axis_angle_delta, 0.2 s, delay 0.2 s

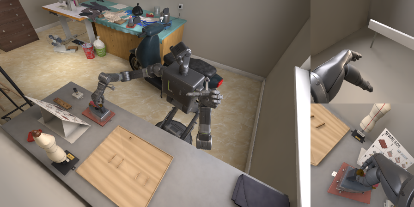R 549 -380 173, 1 -3 -100, 99 10 1, 9, tips 17 29 124, 16 63 126, 6 44 70, -10 42 62, -21 40 56. L 412 309 663, 84 -32 44, 0 -81 -59, 96, tips 15 12 123, 21 -106 124, 4 -106 125, -13 -107 122, -28 -104 102. Base. Camera 871 462 1088, -51 -44 -74, -67 74 3

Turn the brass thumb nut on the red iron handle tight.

right position: 0.0 0.1 0.0; gripper: 1.6; thumb: -0.9 -0.3 0.0; index: 0.8 0.3 0.0; middle: 0.0 0.0 0.0; ring: 0.0 0.0 -0.1; little: 0.0 0.0 0.0
left position: 0.0 0.1 0.0
base: 0.0 0.0 0.0
